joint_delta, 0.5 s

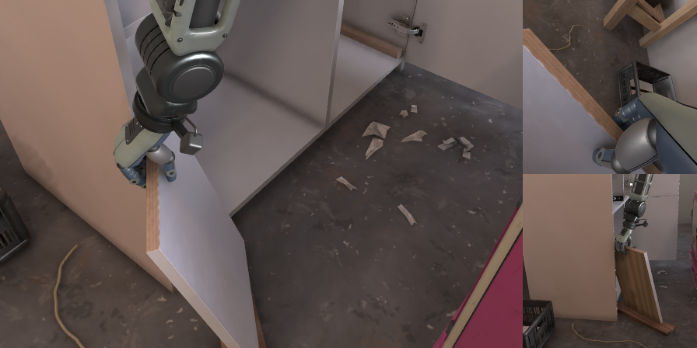R joints 67 61 0 101 -44 -5 16, 517 -666 420, -29 8 -95, 71 -64 -27, 12, tips 13 26 104, 17 50 105, 3 51 105, -11 51 103, -23 51 92. Camera 813 -231 1000, -51 -43 -75, -64 76 0

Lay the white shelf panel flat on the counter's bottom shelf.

R450476404599558338470488t506541473i499476488m501486494r501492497l501495499
